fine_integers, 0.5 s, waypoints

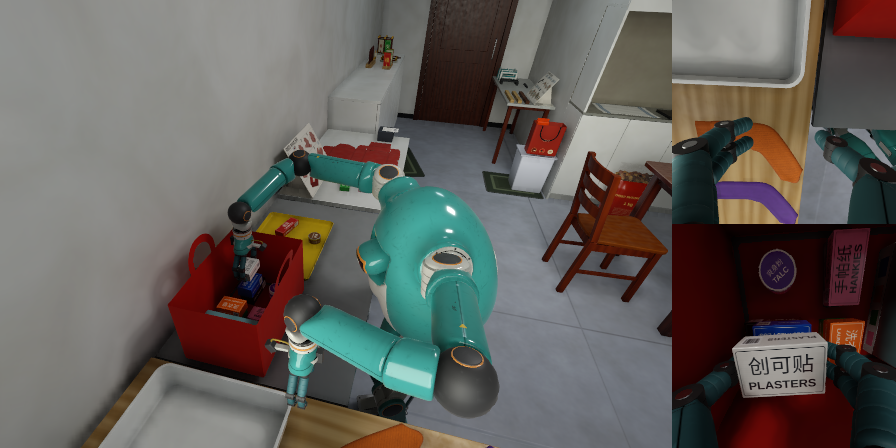R 543 -193 139, 0 0 -100, 40 92 0, 78, tips 0 -50 145, 12 45 147, -12 45 147. L 385 322 232, 0 0 -100, -40 -92 0, 68, tips 0 43 146, 12 -42 147, -12 -42 147. Base. Camera 410 779 986, -15 -81 -57, -99 16 3
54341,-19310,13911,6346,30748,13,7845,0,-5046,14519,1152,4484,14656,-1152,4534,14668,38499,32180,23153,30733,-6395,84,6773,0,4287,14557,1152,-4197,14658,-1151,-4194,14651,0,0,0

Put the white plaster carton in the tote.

54218,-19490,9814,6331,30718,54,6345,0,-3859,14509,1152,3469,14627,-1152,3763,14655,38489,32188,23106,30730,-6394,73,6809,0,4342,14515,1152,-4186,14658,-1152,-4191,14651,-5,-7,0
